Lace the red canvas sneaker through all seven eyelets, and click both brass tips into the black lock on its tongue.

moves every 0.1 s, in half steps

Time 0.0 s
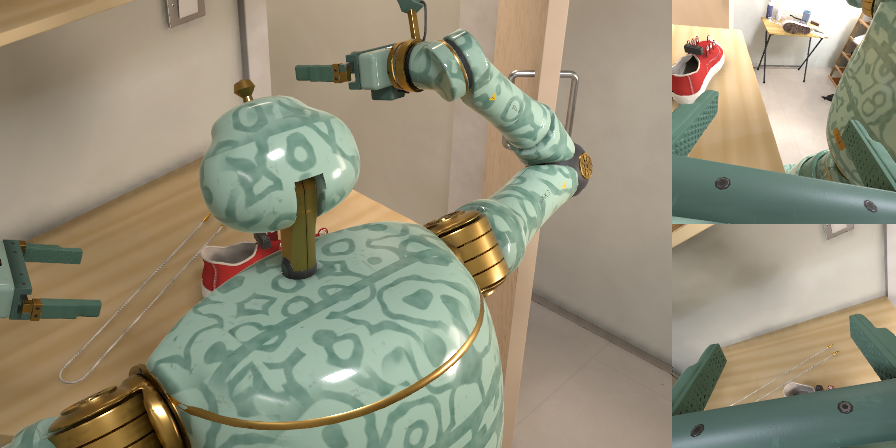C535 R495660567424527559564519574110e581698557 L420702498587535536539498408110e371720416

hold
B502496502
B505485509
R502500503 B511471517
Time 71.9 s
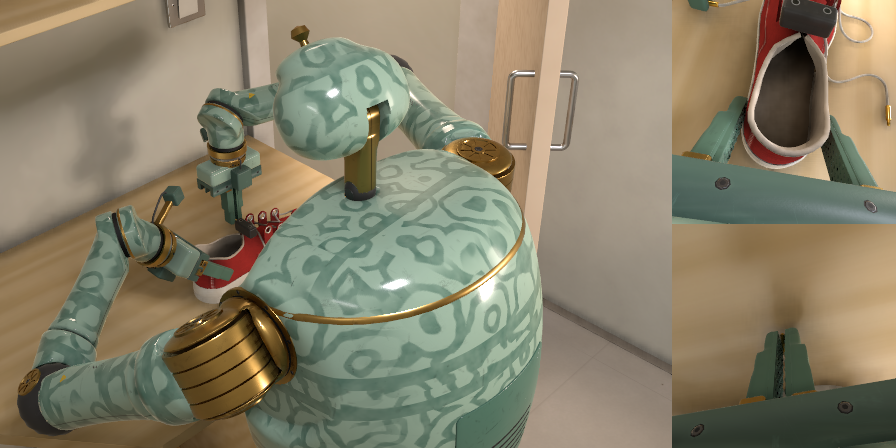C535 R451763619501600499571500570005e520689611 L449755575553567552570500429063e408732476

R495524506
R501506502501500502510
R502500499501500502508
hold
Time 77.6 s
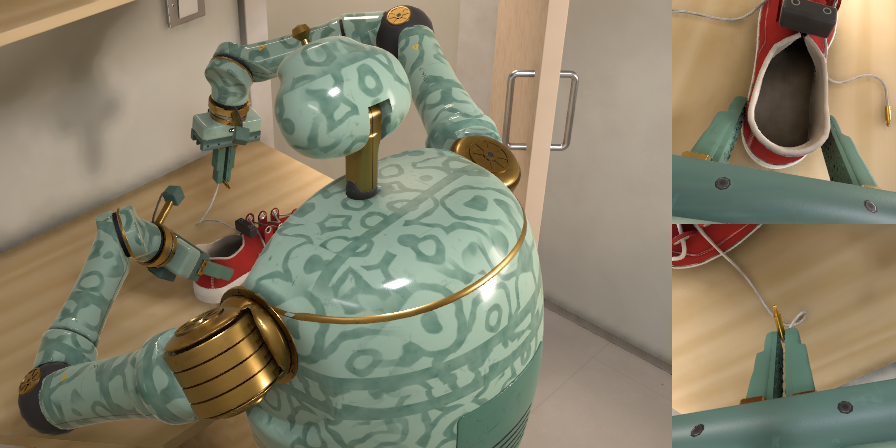C535 R447739616484599502417488446005e526667610 L449755575553567552570500429063e408732476

R550542464500466473500
R544532466500480483500
R535524470500492493500
R520512480
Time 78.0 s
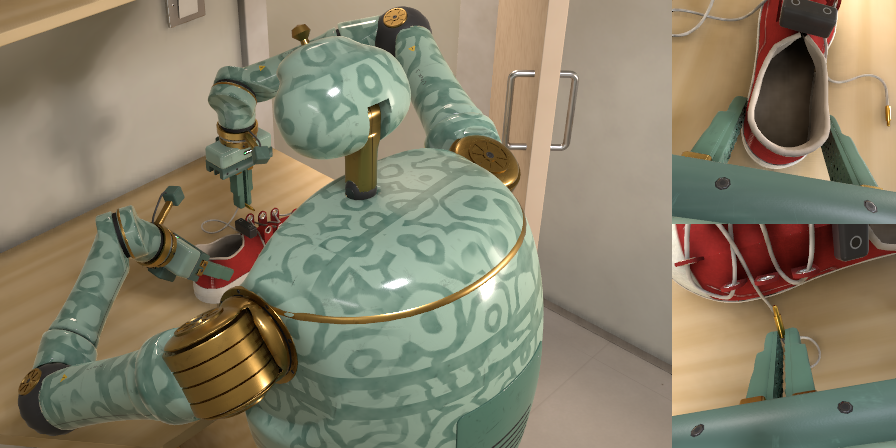C535 R457747609500600500429500429005e526668610 L449755575553567552570500429063e408732476

hold
hold
hold
R506498495
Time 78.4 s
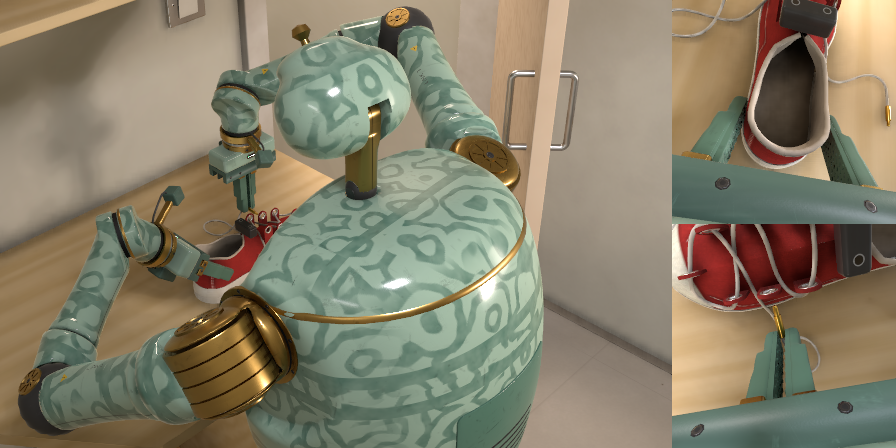C535 R459748608500600500429500429005e527668610 L449755575553567552570500429063e408732476

R513496491
R517494485
R517496483
R515500487
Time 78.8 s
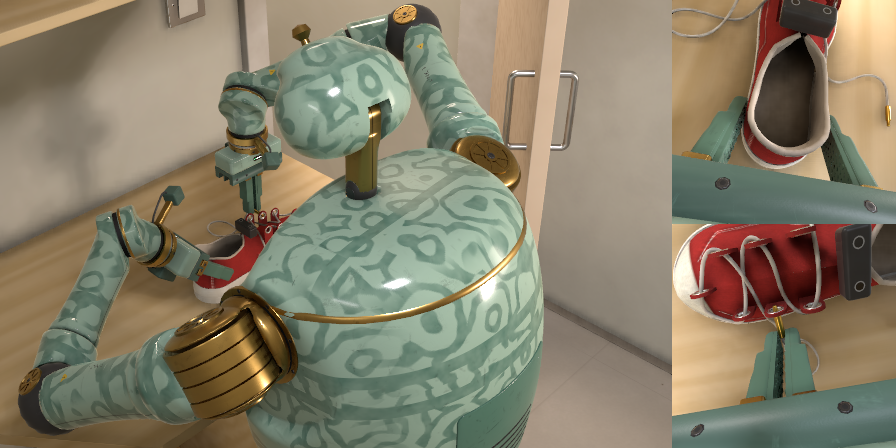C535 R462748605500600500429500429005e530667611 L449755575553567552570500429063e408732476

R512504489
R510502490
R510498490
R507498493
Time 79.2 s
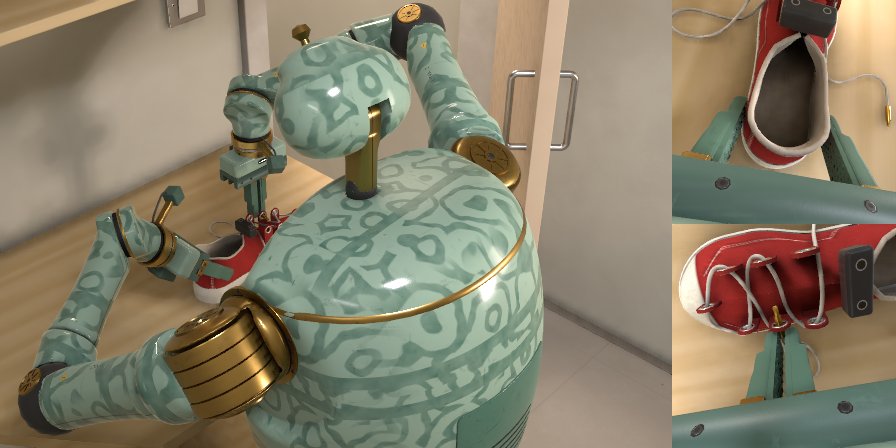C535 R464748603500600500429500429005e531667611 L449755575553567552570500429063e408732476

hold
hold
hold
R502498499500500500510
R502498499500500500508
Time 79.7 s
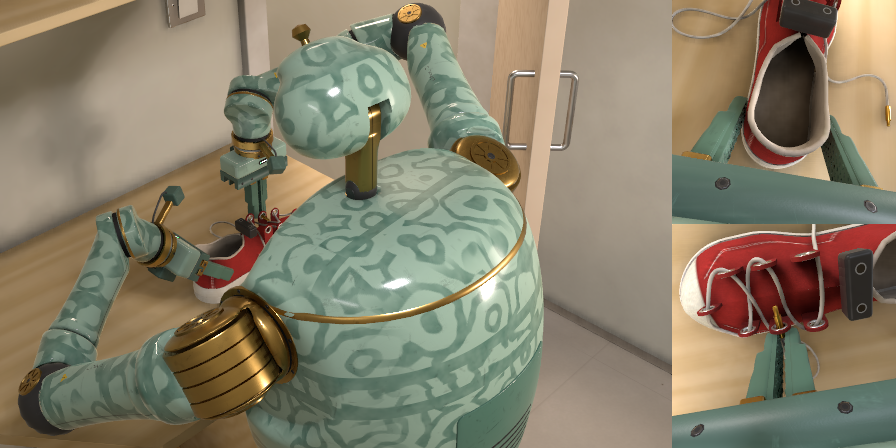C535 R464748603500600500429500429015e531667611 L449755575553567552570500429063e408732476

hold
hold
R500492500
R500478500
